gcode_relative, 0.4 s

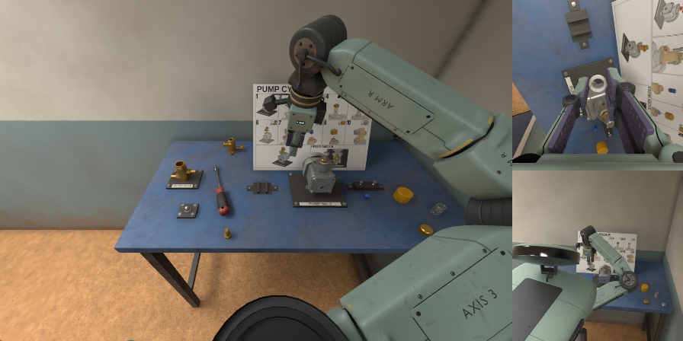R 663 50 191, 22 6 -97, 97 7 22, 22. Base. Camera 234 24 494, 70 21 -69, 29 -96 0

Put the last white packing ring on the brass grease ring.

G91 G1 X30.3 Y-75.2 Z17.6 A-2.4 B10.2 C-0.7 S16.5
